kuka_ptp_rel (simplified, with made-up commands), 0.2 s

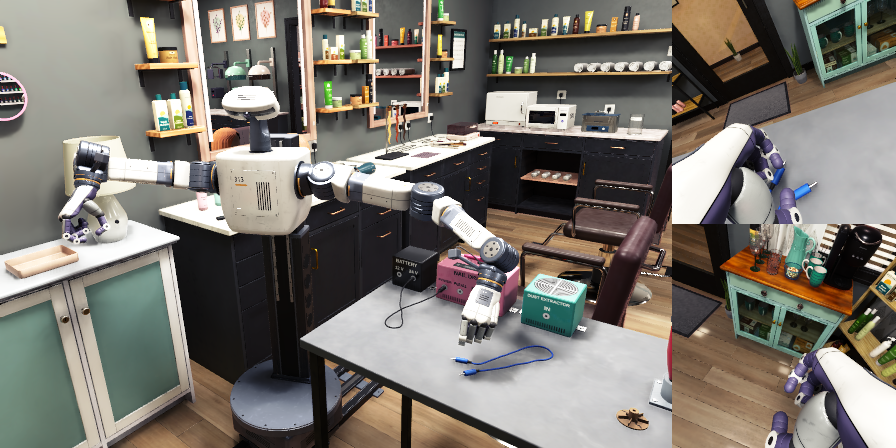R joints 109 53 -89 100 82 -78 82, 601 -219 303, 1 40 -92, 89 -42 -17, 12, tips 18 28 106, 18 67 108, 6 43 74, -10 40 66, -21 39 59. L joints 54 80 -63 48 129 -64 -53, 478 679 62, -4 -20 -98, -98 18 0, 13, tips 17 -27 106, 17 -67 108, 6 -43 74, -10 -40 66, -22 -39 60. Torso joints 661. Camera 1487 656 693, -91 -26 -32, -26 97 -3

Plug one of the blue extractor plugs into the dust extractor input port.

R: PTP_REL {A1 0.09, A2 0.00, A3 0.05, A4 0.01, A5 0.06, A6 -0.09, A7 0.00}
R: GRIP(12.5)
L: PTP_REL {A1 3.75, A2 -2.97, A3 -4.79, A4 -7.33, A5 2.73, A6 -2.28, A7 -4.60}
L: GRIP(13.1)
